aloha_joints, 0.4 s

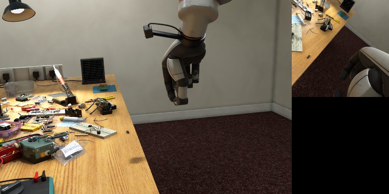R joints -66 21 101 -60 59 76, 405 510 844, -1 0 -100, 100 2 -1, 13, tips 24 41 155, 25 90 157, 9 61 105, -14 57 94, -30 55 85. Torso joints 383. Camera -384 711 1064, 96 -14 -24, -16 -99 -5
[-1.156, 0.358, 1.769, -1.053, 1.032, 1.329, 0.10, 0.024, 0.041, 0.155, 0.025, 0.090, 0.157, 0.009, 0.061, 0.105, -0.014, 0.057, 0.094, -0.030, 0.055, 0.085, 0.383]

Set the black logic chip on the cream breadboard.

[-1.130, 0.476, 1.599, -1.044, 1.048, 1.262, 0.07, 0.024, 0.045, 0.153, 0.026, 0.085, 0.155, 0.009, 0.061, 0.103, -0.014, 0.057, 0.092, -0.030, 0.056, 0.083, 0.383]
